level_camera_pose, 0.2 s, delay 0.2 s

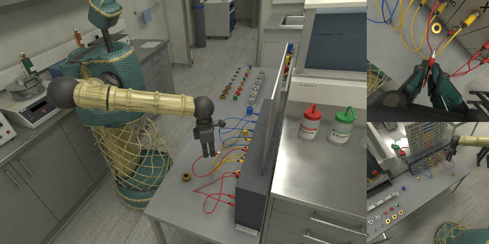R 25 688 690, 5 100 2, 4 2 -100, 12. Camera 875, -7 60 80, 99 12 0
R506672423505600502504502400012

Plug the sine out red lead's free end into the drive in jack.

R500671396505600500471501404000
